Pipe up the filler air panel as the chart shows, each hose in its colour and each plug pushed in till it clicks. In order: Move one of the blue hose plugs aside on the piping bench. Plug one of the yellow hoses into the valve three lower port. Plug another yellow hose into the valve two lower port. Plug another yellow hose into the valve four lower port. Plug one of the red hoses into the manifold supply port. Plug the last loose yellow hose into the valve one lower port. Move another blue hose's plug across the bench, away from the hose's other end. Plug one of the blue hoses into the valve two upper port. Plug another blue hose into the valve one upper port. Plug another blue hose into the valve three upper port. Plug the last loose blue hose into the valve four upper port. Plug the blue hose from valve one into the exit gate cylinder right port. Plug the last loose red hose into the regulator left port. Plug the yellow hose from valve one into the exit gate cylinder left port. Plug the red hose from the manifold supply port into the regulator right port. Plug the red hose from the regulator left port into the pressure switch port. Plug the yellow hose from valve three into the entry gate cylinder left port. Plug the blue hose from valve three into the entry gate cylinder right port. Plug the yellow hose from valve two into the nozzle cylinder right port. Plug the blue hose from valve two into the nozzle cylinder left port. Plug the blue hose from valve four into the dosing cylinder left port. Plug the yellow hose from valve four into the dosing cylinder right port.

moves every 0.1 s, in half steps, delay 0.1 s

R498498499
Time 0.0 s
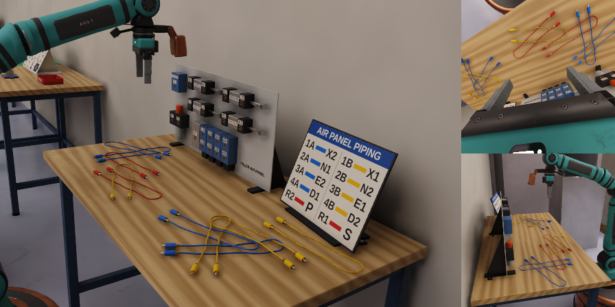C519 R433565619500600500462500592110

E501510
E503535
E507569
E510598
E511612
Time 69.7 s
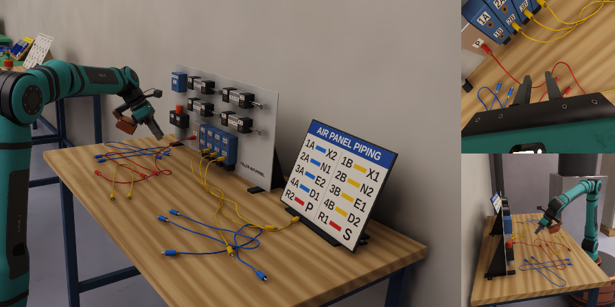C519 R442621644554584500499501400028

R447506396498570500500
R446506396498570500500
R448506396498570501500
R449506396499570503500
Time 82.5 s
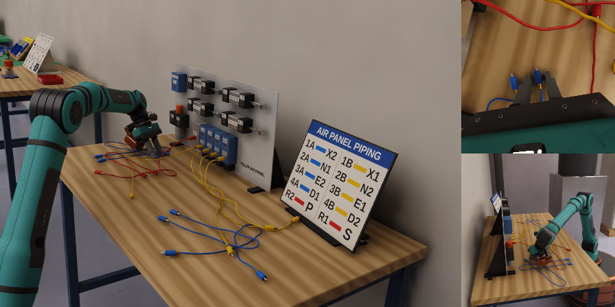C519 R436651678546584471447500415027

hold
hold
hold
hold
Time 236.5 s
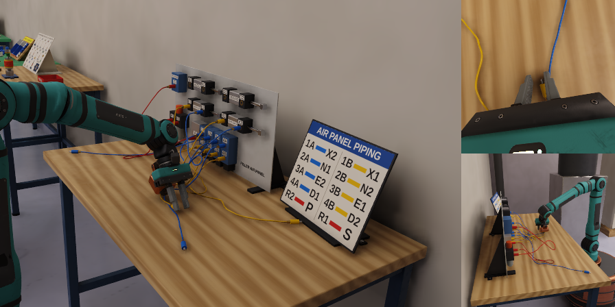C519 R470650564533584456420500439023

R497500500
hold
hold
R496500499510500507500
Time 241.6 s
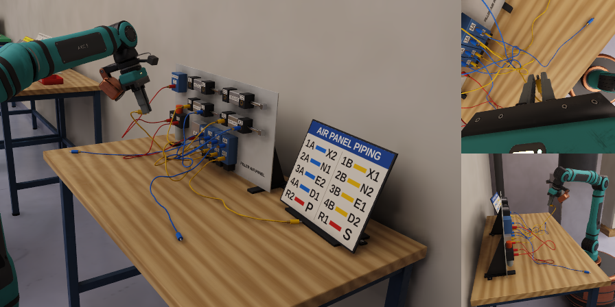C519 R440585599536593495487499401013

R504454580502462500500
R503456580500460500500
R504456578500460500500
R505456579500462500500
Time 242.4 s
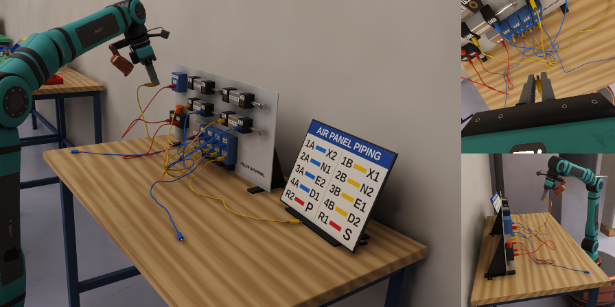C519 R442569629534593513537500407012

R546484591507474488500
R562500595511480483500
R571508595513484480500
R573518589512486479500
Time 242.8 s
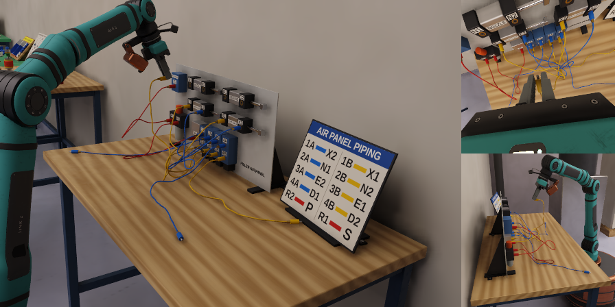C519 R451567647538590523551500414012

R571526579512488481500
R564546563
R555560547506496494500
R544562531
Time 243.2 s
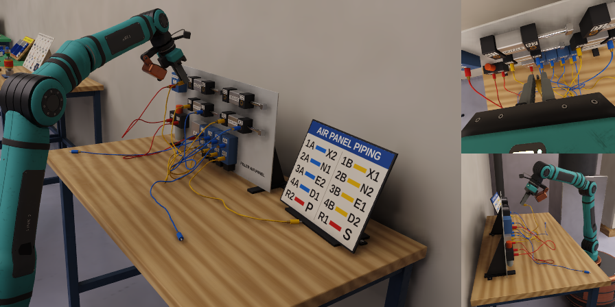C519 R464573662544585530557500418012

R531550519
R514526508
R504508501
R500500497
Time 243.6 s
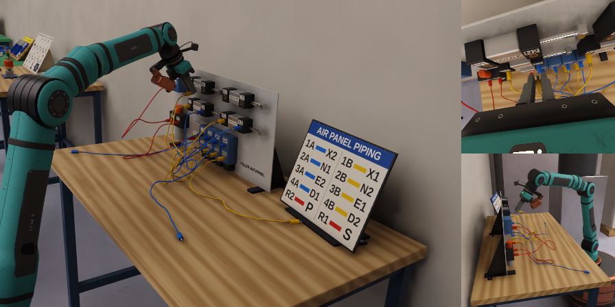C519 R469582666544584531557500418012

hold
hold
hold
R480498486
R461500472
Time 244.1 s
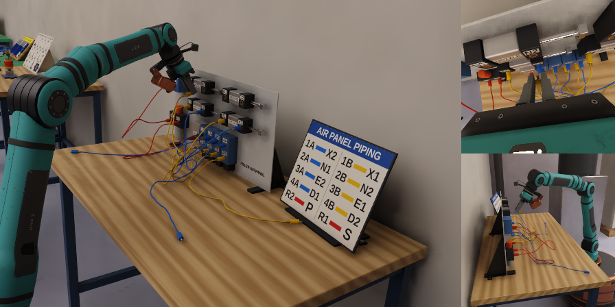C519 R469582666544584531557500418012

R434500454499500502500
R418504443498500503500
R407510437497500505500
R401518438495500507500
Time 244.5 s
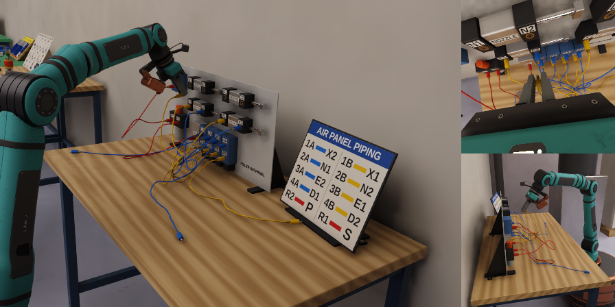C519 R459583659544584531557500418012

R402530441494500508500
R404544445494500508500
R409560449494500508500
R411572453494500508500
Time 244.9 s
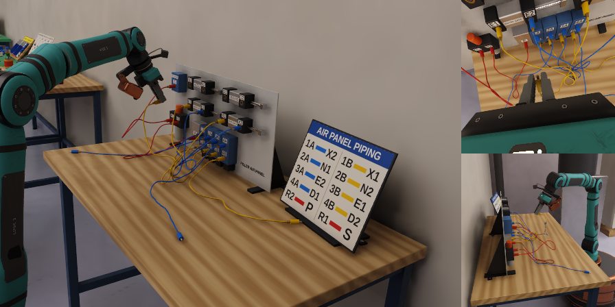C519 R442589649541587528557500418012

R415580458493500510500
R417584459493500510500
R416584459493500510500
R418586460494500508500
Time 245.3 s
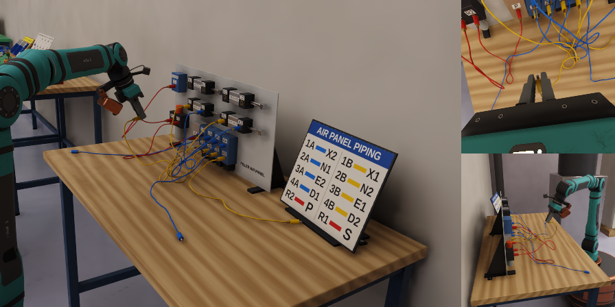C519 R426604641537590525557500418012

R420586464496500509500
R428590467495500511500
R448594476493500510500
R472596488494500508500
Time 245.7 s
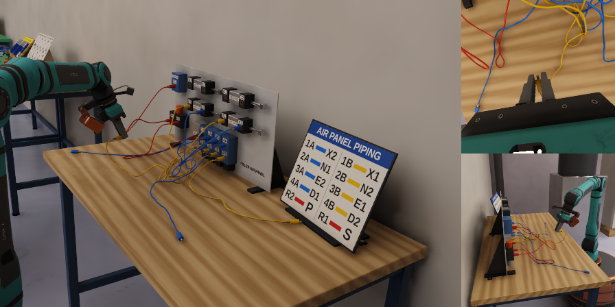C519 R411621635532592522557500418012

R496596499
R510590507498500506500
R518578510
R521566512
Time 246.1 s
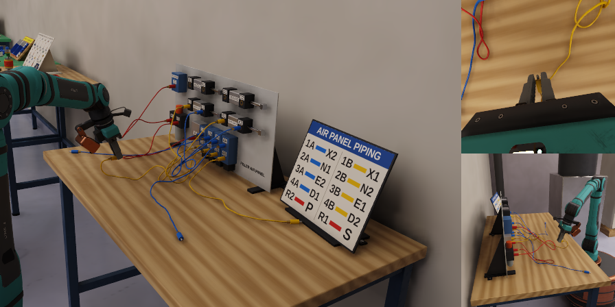C519 R408639634528594519557500418012

R519548511
R518534510
R511518505
R503506502500500500513
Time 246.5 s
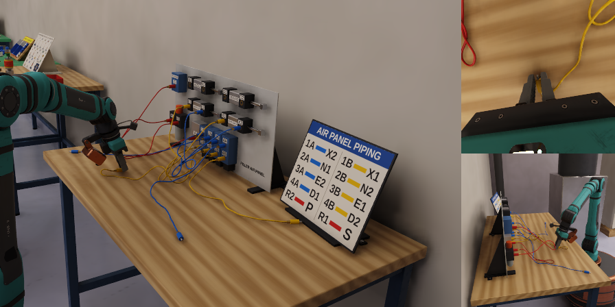C519 R412650636527594519557500418012

hold
hold
hold
hold
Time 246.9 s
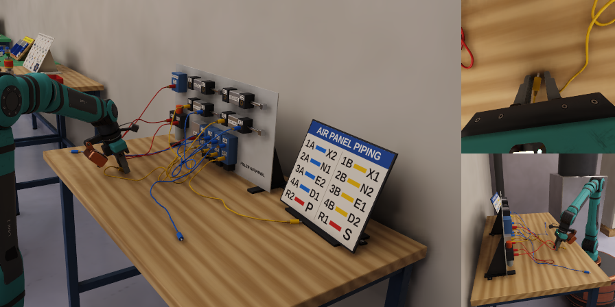C519 R413651637527595519557500418025

R493496493503500495500
R486498488506500492500
R480498484508500488500
R481498485507500490500
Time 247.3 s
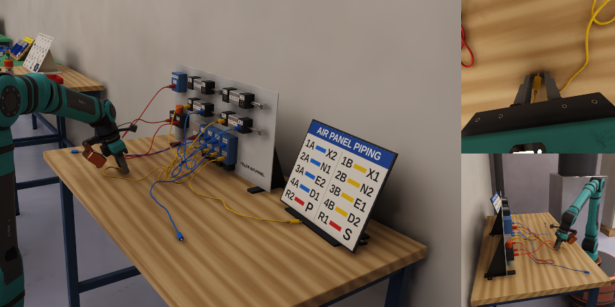C519 R412651636529594520557500418025

R487498491505498493500
hold
R500498497501500498500
hold
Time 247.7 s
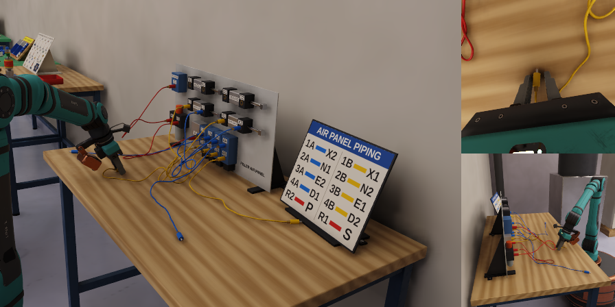C519 R409651635533591523557500418025

hold
hold
hold
R497496498500504500500
R494496498500510500500
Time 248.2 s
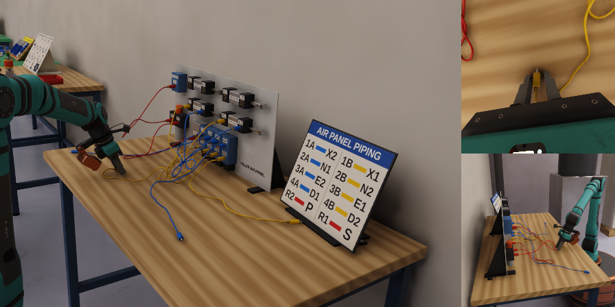C519 R409651635534591523557500418025

R492498497500512500500
R492498497500512500500
hold
hold
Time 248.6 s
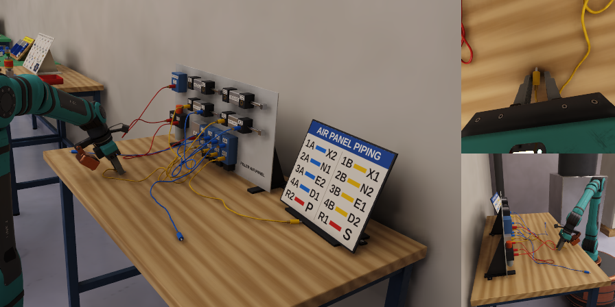C519 R409651634535591521552500414025

hold
R499498497500500500474
hold
hold
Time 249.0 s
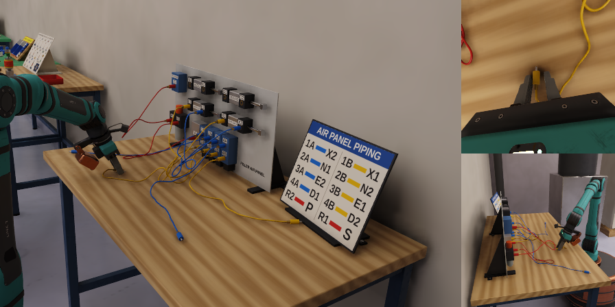C519 R408651635535591521551500414016

hold
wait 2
R499476497
R501452498
R503422499
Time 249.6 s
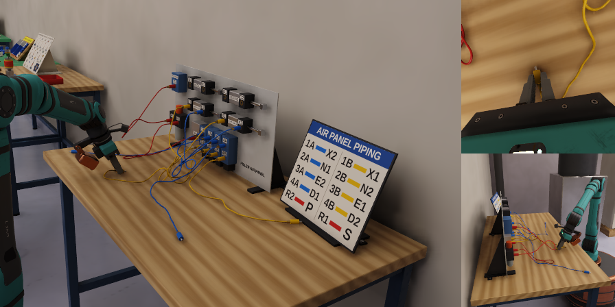C519 R408650635535591520551500414012

R504404500
R509396501
R512394503
R520396505
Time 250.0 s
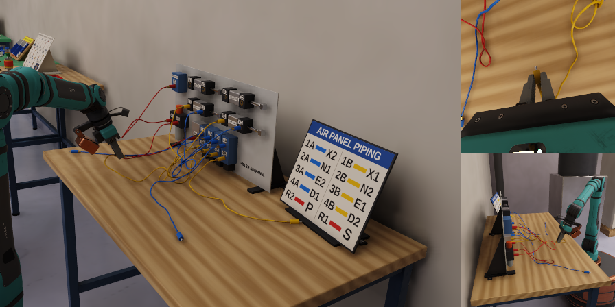C519 R409634635535591521551500414012

R527396509
R535400511500498500500
R542402515500496500500
R545404518501496498500
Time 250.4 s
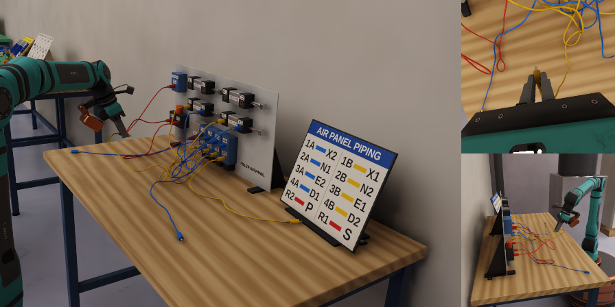C519 R413618636535591520551500414012

R549406520501496498500
R548406518
R548406518501498498500
R548406518501498498500
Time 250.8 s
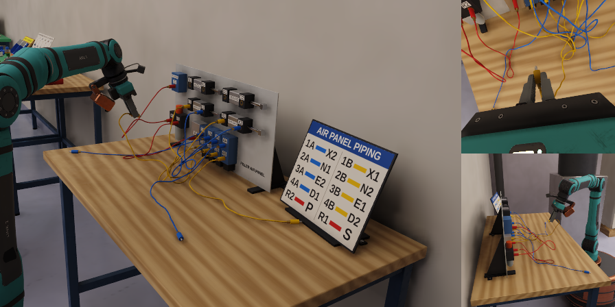C519 R423598640534591522553500415012

R548406518501496498500
R550406518
R553410520501496498500
R562424526503498495500
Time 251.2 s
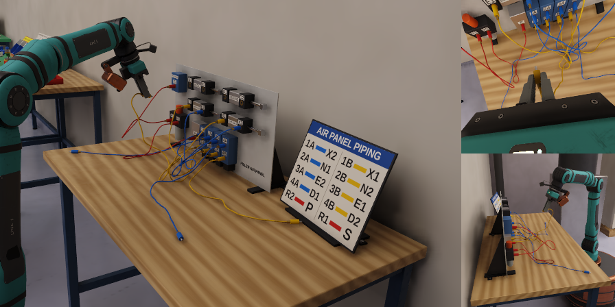C519 R431583644534591522555500416012

R574444537506498492500
R588466548509498487500
R598482555511498483500
R598500555511500484500
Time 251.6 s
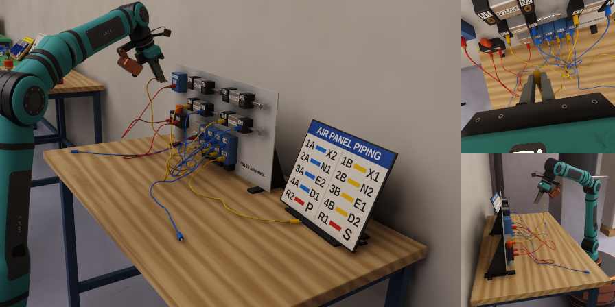C519 R445570651537589526557500418012

R588514551510500485500
R576538545
R562558538
R546560529
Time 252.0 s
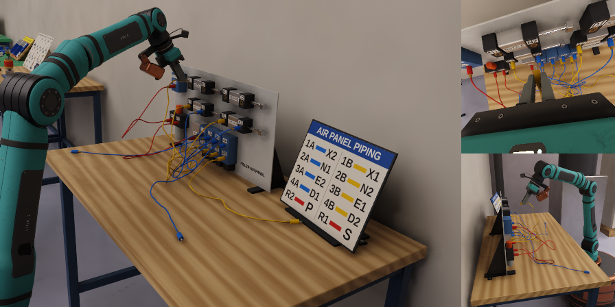C519 R462572661544584531557500418012

R531548519501500498500
R516524509
R504508501
hold
